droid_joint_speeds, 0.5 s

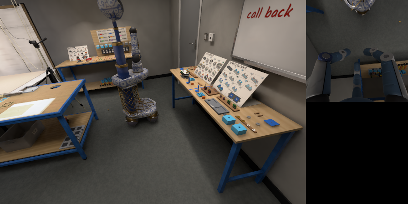R joints -49 16 3 111 -1 53 -59, 314 322 889, 0 1 -100, -36 93 1, 38, tips 0 -27 146, 24 14 147, -23 13 147. Torso joints 429. Base. Camera -902 -1497 1392, 52 67 -53, 75 -66 -9

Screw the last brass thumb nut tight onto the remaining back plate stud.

[0.00, 0.00, 0.00, 0.00, 0.00, 0.00, 0.00, 0.73, 0.000, 0.000, 0.000, 0.000, 0.000, 0.000, 0.000, 0.000, 0.000, 0.000, 0.040, 0.114, 0.658]
